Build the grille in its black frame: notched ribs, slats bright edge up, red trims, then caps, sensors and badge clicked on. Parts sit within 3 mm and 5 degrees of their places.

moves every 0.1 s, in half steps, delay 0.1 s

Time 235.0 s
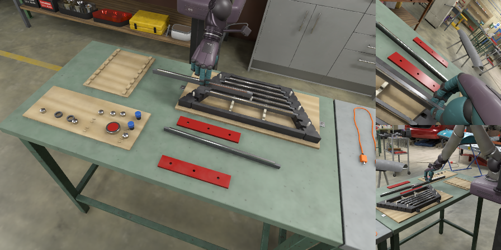C551 R522640414495600495468493406002t515539624i524556625m508557625r490541557l480537557e560520489

B501559500
B500555499
B500549499
B500542500
B500534501
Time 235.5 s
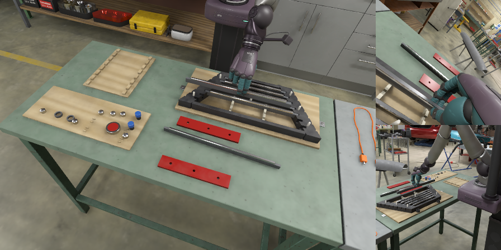C551 R551640404495600495467493406002t515539624i524556625m508557625r490541557l480537557e587520480

B500525500
B500515500
hold
hold
hold
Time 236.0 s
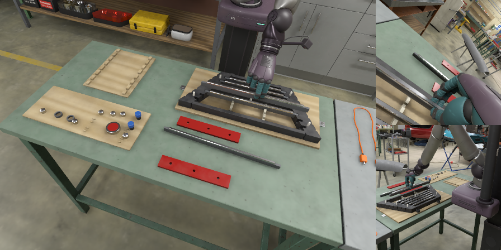C551 R560640401495600495468493406002t515539624i524556625m508557625r490541557l480537557e594520477

hold
hold
hold
hold
hold
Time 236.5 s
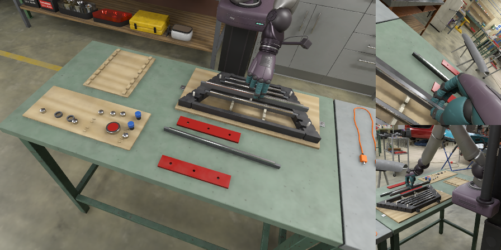C551 R560640401495600495468493406002t515539624i524556625m508557625r490541557l480537557e594520477

R498502502
R498506502
R500510502
R500512502
R500512502
R498512502
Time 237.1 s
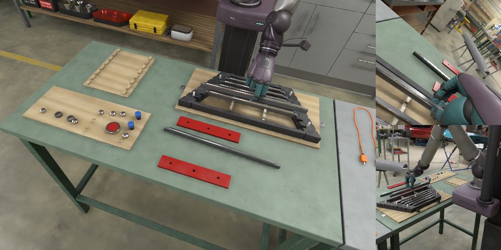C551 R560642401495600495468493406002t515539624i524556625m508557625r490541557l480537557e595521476

R498512502
R498514502
R498514502
R498514502
R498512502
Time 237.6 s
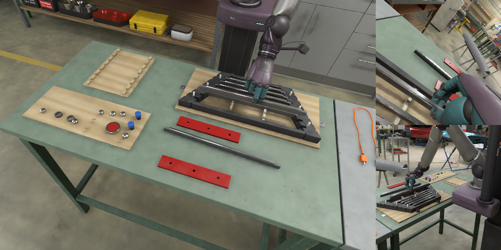C551 R560645401495600495468494406002t515539624i524556625m508557625r490541557l480537557e596524473

R500512502
R500512502
R500514502
R498514502
R498514502498500498500
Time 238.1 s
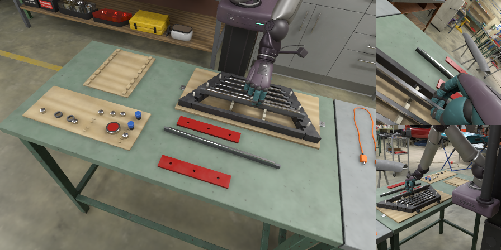C551 R560648400495600495468493406002t515539624i524556625m508557625r490541557l480537557e598526471

R498512502
R498514504
R498514504500500500500
R498514504
R500512502
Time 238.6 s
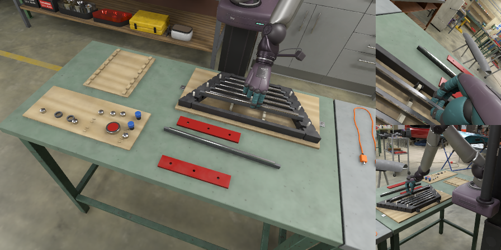C551 R560652401495600494468493406002t515539624i524556625m508557625r490541557l480537557e599529469

R498512502
R498512502
R498514502
R500514502
hold
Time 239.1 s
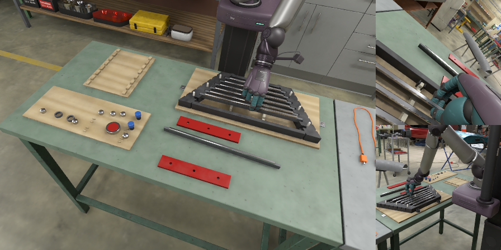C551 R560655401495600494467493406002t515539624i524556625m508557625r490541557l480537557e600532467

hold
R498500502
hold
hold
hold
Rt502517494i498492497m499491496l500499501
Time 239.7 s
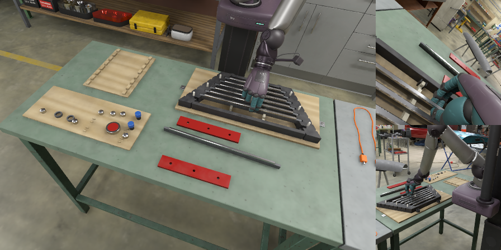C551 R560655400495600494468493406002t515539624i524556625m508557625r490541557l480537557e600532467

Rt500503499i500499499m500498499l500500501
Rt500498500i500502500m500502500l500501500
Rt500497500i500504500m500504500l500501499
Rt500493500i500506500m500506500r500500501l501500500
Rt500492500i500506500m499505500r500500503l500501501
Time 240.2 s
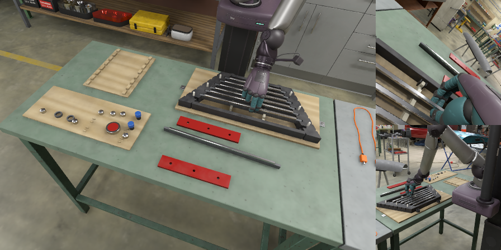C551 R560655400495600494468493406007t515537624i524560625m508560625r490542557l479538557e600532467

Rt500491500i500502500m499502500r500499504
Rt500491501
R501492506t499490501r500498504l500501501
R501472506t499489502
R496452498t499489502r500499503
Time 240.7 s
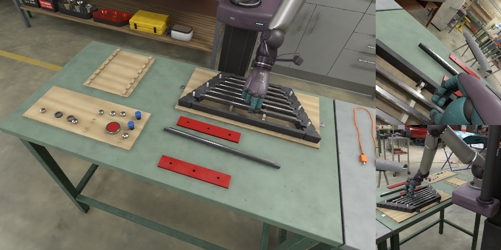C551 R560655400495600494467493406014t515534623i524563625m507563625r490540562l479539559e600531467

R482436478502500500500t499490502r500500502
R462434450502502498500t500496501
R446446423502502498500t501504500r500501501
R434464406504502498500t501506500r500501501
R429478399504502498500t500505500r500501501
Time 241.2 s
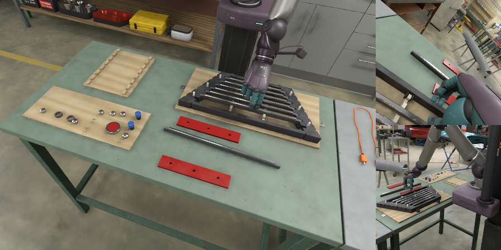C551 R554644392496600496467495406021t515527625i524563625m507563625r490540565l479539559e584523467

R427488395504504496500t500503500
R427498397504504496500
R429506399
R434518406502502496500
R443528420502502496500
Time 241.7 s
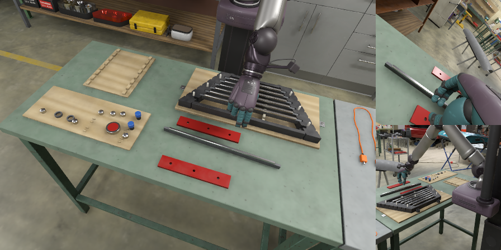C551 R540643370498600499465499406017t515531625i524563625m507563625r490540566l479539559e560530456

R460536444
R475536469
R489524487
hold
hold
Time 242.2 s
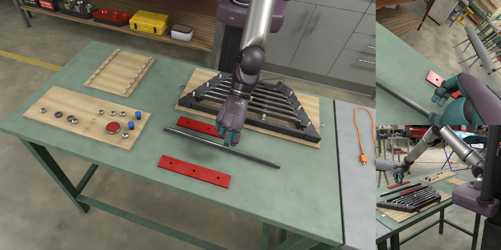C551 R534650360500600500464500407017t515531625i524563625m507563625r490540566l479539559e554537450

hold
R500516502
R500532502
R500548502
R498552502
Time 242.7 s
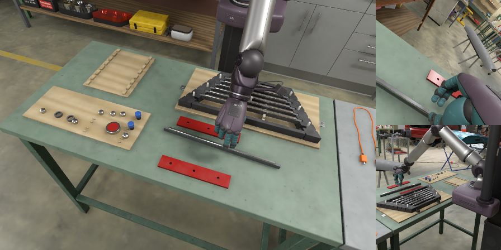C551 R534653360500600500464500407017t515531625i524563625m507563625r490540566l479539559e554540448

R498546502
R498536504
R500522504
hold
hold
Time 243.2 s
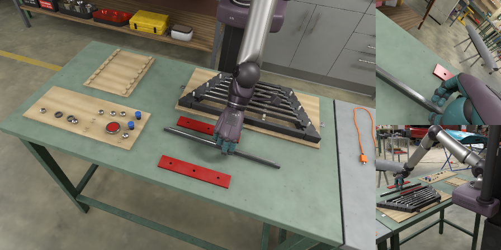C551 R534661360500600500464500407017t515531625i524563625m507563625r490540566l479539559e556545445

R498500502
hold
hold
Rt500506500i500496501m499495500
R498496502
Rt500506500i500495500m500494500
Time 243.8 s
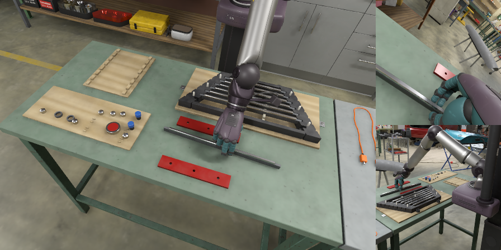C551 R534662360500600500464500407010t515535625i524560626m506559626r490540566l479539559e556545445

Rt500506500i500493500m500495500
Ri500493500m500494500
Rt500503499i499497499m500498499
Rt501513495i498495497m500494497r500500499l500500499
Rt503525489i497491495m499490494r500500497l501500497
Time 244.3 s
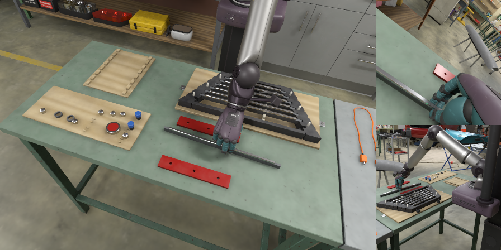C551 R534661360500600500464500407004t515537625i524556626m507556626r490540566l479539559e556545445

R498488502t504531485i497487494m499487492
R498476502t503529486i497486494m499486492r500500497
R498460502t503528487r500500497l501500498
R500448502l501500498
R500444502r500500497l500500498
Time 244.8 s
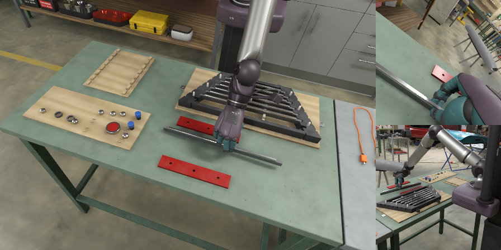C551 R533656360500600500464500407002t516539624i523556625m509556625r490540561l479539555e555542447

R500450502l500500498
R498466502r500501497l500500498
hold
Rr500501498l500501498
hold
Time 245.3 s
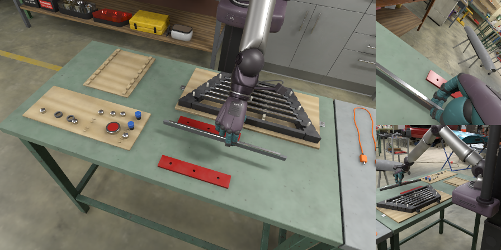C551 R533650360500600500464500407002t516539624i523556625m509556625r490541557l479540552e554538450

hold
Rm496485492r499501499l501499504
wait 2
Rl502499503
hold
Rl502499502
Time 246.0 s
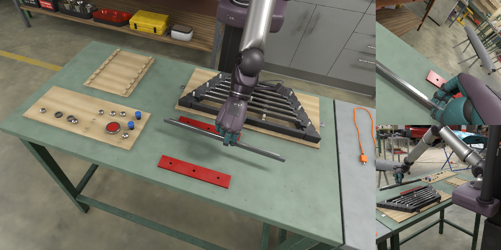C551 R534650360500600500464500407002t515539624i523556625m505556625r490542557l480538557e554538450

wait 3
R501476506496500500500
R507454513494500503500
R526438535490500505500
R547436559491498507500
R567450581492496505500
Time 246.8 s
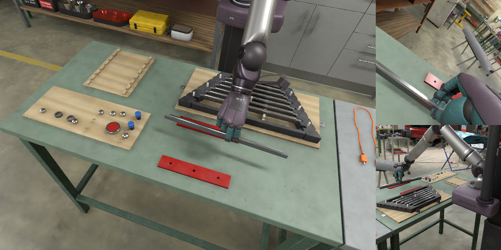C551 R536644363498600496464496407002t515539624i523556625m505556625r490542557l480538557e561531455

R576466594496494502500
R581484604498494500500
R584496606500494500500
R581510602500494500500
R574522593
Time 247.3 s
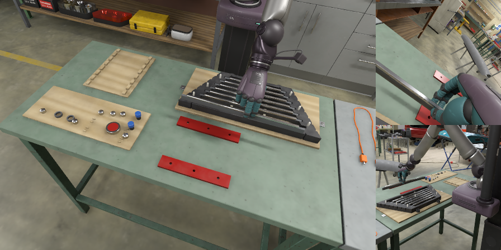C551 R552639382497600493468493406002t515539624i523556625m505556625r490542557l480538557e581522468

R554534569
R533540545502498500500e562526501
R514530523e539524492
R505518512e519514494
Re506506497
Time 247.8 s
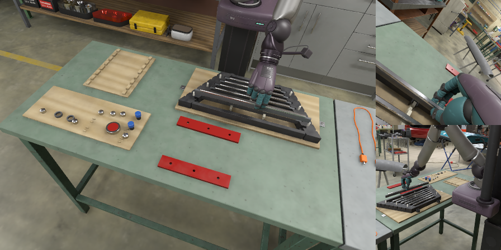C551 R561645393497600494470493405002t515539624i523556625m505556625r490542557l480538557e593525470

hold
R498498502
hold
R498500502
R498504502
R498510502
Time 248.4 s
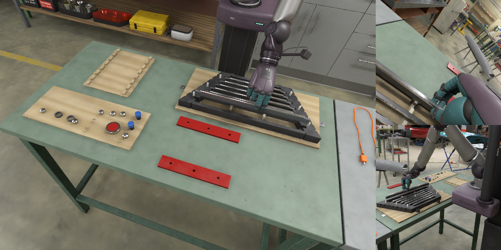C551 R561646393497600494470494405002t515539624i523556625m505556625r490542557l480538557e593525469

R498512502
R498514502498498502500
R500512502
R500512502
R498512502500500500500
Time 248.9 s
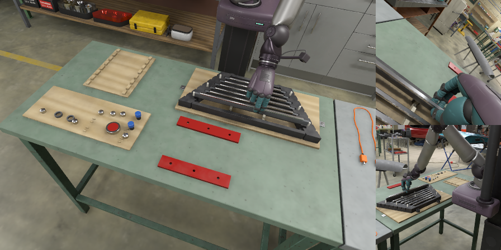C551 R561649393496600493471493405002t515539624i523556625m505556625r490542557l480538557e595528468

R498514502
R498514502
R498514502
R498512502
R498512502
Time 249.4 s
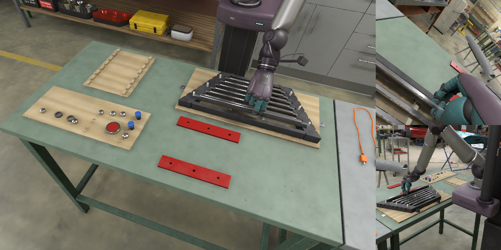C551 R561652393497600494471493405002t515539624i523556625m505556625r490542557l480538557e596531466

R498512504
R498514504
R498512504
hold
R500502502
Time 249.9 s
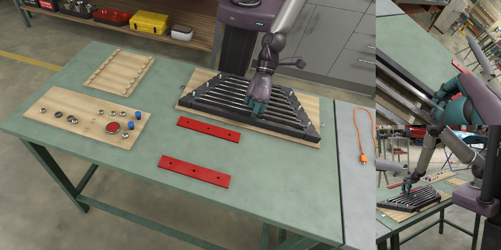C551 R561655393496600494471493405002t515539624i523556625m505556625r490542557l480538557e598533464

R498498502m500490495l500498502
hold
Rl501498502
Rl501499502
Rl501499502
Rl501499503
Rt502517494i498491497m500493497l501500501
Rt500503499i500498499m500499499l500501499
Rt500498500i500502500m500502500l500500499
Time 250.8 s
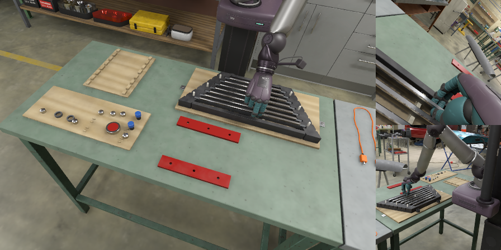C551 R561655393496600494471493405003t515538625i523557626m506556626r490542556l480535561e598533464

Rt500497500i500504500m500504500l500500499
Rt500494499i500507500m500507500r500499502l500501499
R500500502t500493500m500508501r501498503l500502500
Rt500492500i501506500m500509501r500499506
Rt500491501i501506501l501502500
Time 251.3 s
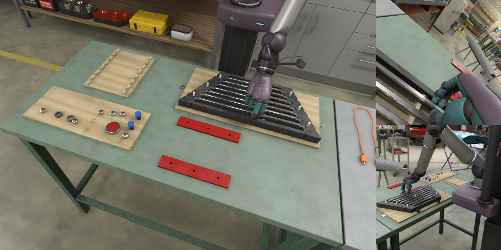C551 R561654393496600494471493405009t515536623i523560624m506560624r490540559l479536560e597533464

R500496502t500491501i501506501m501508502r500500503l501502500
R498480502t500490502i501507502m501508503r500500502
R498462502t500489502i502507502m501509503r500500502l500501500
R498444504t500491502m501504501r500500502l500501500
R498438504i500498500m500497500r500500502
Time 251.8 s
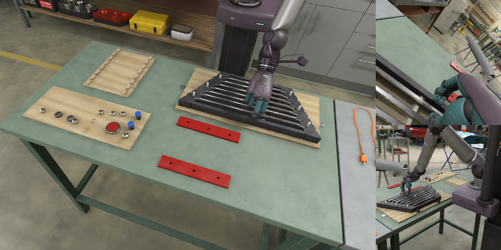C551 R561650393496600494471493405026t515526624i525567626m507569626r490540564l479538560e595528467

R498440502t500502500i499496499m500495499r500500502l500501499
R498454502t500505499m499495499
Rt500506500
Ri500499500
Rt500502500
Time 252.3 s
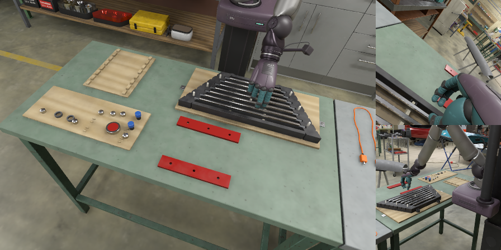C551 R561642393496600494471493405018t515530625i524563625m506563625r490540566l479539560e591522472

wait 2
Rt500499500i500501500
Rt500492501i500510502m500494496
Rt500478503i498525503m499482480
Rt500465500i497534500m499481464
Rt500466497i493531496m500490460
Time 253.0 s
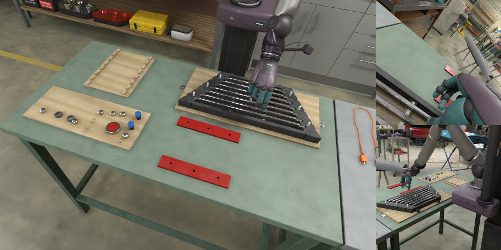C551 R561641393496600494471493405041t515511627i522587628m505545604r490540566l479539560e591522472

Rt500477496i494519496m501499472
Ri495509497m501500486
Rm501499494
hold
Rm500500499
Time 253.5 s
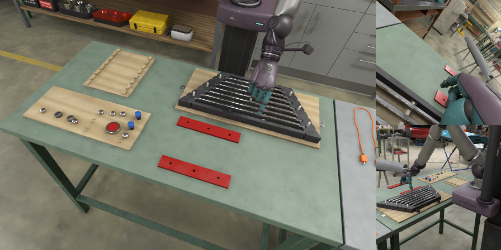C551 R561641393496600494471493405072t515488623i515606623m506543575r490540566l479539560e591522472

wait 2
R496498500t500501500i499498501
R477498496t500512501i499482499
R455498491502502498500t500513501i500482498
R424498484t500513499i500486495
R401498476504502496500t500511493i501490487
R385498474504502498500t501513486i500496493
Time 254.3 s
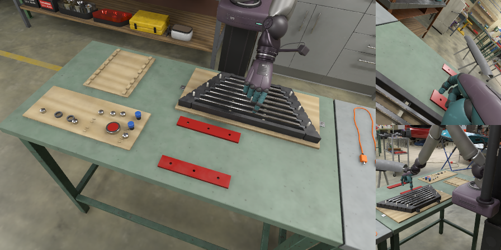C551 R553642391497600495470494405047t515503623i515586621m506543575r490540566l479539560e580521468

R376498471504504498500t500510486i500497492
R374504471506504497500t500506496i500497497
R376516471506504495500t500505503i502489494m500500498r500500498l500500498
R389534474t500500498i500499498m500501500r500500501l501500500
R409552479502502498500t500504496i500498500m500500499r500500499l500500499
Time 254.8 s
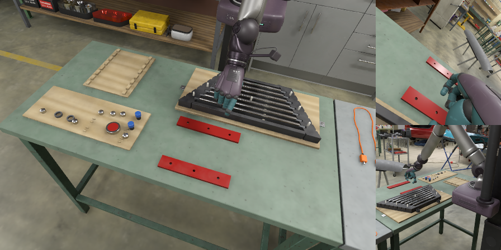C551 R529644384499600499468499405028t516516614i516575609m506543574r490540565l478539559e549523464

R442558488t500498495i499505500m500500501r500500501l500500501
R469554495
R488536499
Ri500501500
hold
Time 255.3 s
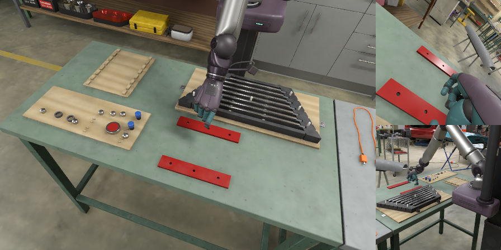C551 R519654382500600500467500405031t516515608i516579609m506543574r490540566l478539560e544531458

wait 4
R500500502
hold
hold
hold
R497510492500500498500
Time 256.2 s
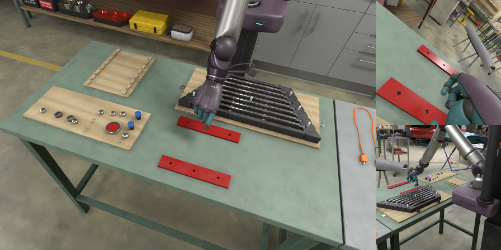C551 R519654382500600500467500406032t516515608i516579609m506543574r490540566l478539560e544531457

R492522483
R489532475
R487534471
R487536473
R488538477
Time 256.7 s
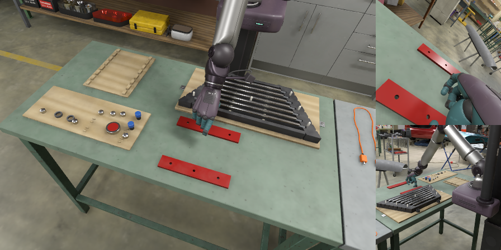C551 R518659377501600500467500406032t516515608i516579609m506543574r490540566l478539560e541537453

R492538485
R495536490
R498524496
hold
hold
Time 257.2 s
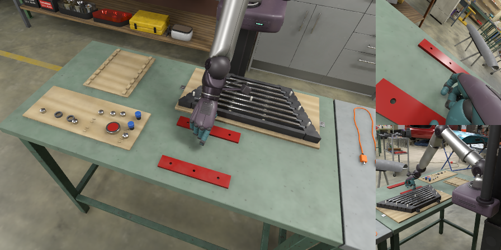C551 R516666374501600500467500405032t516515607i516579609m506543574r490540566l478539560e540542450

hold
hold
R497504492
R492502481t500499501
R489502471500500502500
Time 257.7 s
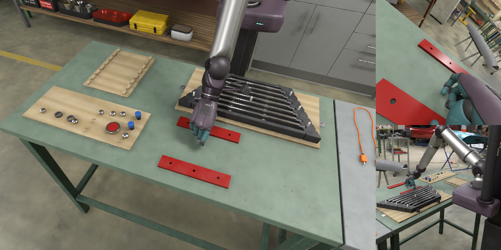C551 R516666374501600500467500405032t516515607i516579609m506543574r490540566l478539560e539543450

R487500471t500499502
R490500479
hold
Rt499500501
hold
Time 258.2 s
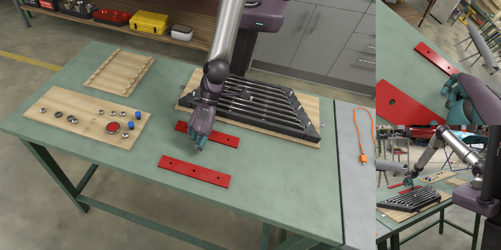C551 R514666369500600500467501406033t516514609i516579609m506543574r490540566l478539560e536545449

hold
R501486506t499501501
R501468512
R509450529t500501500
R515444547t501500499
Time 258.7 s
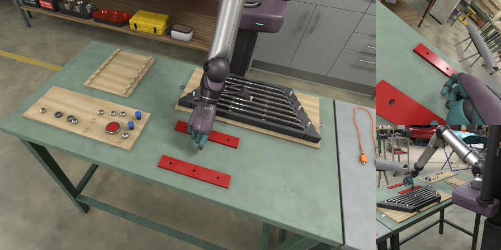C551 R515662370500600500467500406032t515515609i516579609m506543574r490540566l478539560e536542451

R519450550
R517462544
R511478529
R504488516
hold
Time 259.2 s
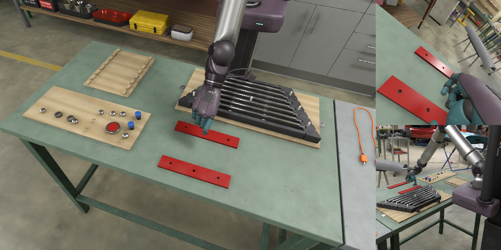C551 R517655378500600500467500405032t516515608i516579609m506543574r490540566l478539560e541533456

hold
hold
R498516500
R498536498
R500554496
R499560494
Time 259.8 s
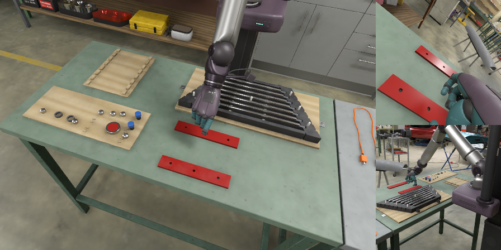C551 R517658377500600500467500406032t516515608i516579609m506543574r490540566l478539560e541536454

R500556498
R500544500
R500526502
hold
hold
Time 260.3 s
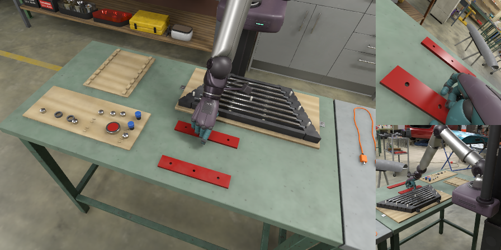C551 R518667376500600500467500406032t516514608i516579609m506543574r490540566l478539560e543542449

hold
R498504502500502498500t501504498i501495499
Rt501505498
hold
Rt500505500i500495500
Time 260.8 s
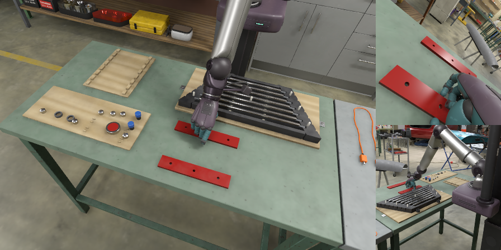C551 R517668376501600500466500406026t517519606i517575607m506543574r490540566l478539560e543543449

R498500504t500504500i500495500
Rt500499500i500499500
Rt500501499i500498499m500500499r500500499l501500499
Rt500504499i501496499m500500497r500500497l501500497
R498490504t500506499i501495499
R500478502i501495499m500500497r500500497l501500497
R500460502t501506499i501494499m500500497r500500497l501500497
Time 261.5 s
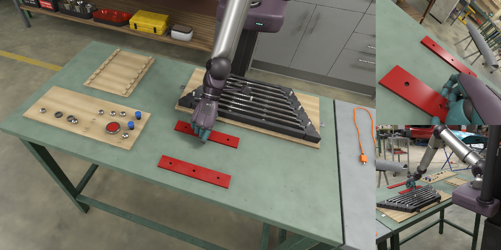C551 R517668377501600500466500406023t516520606i517573607m506543572r490540563l479539557e543542449

R500448502t501507498i501493498m500500497
R498444502m500500497r500500497l500500498
R498450502m500500497r500501497l500500498
R498466502
Rm500500497r500501498l500501498
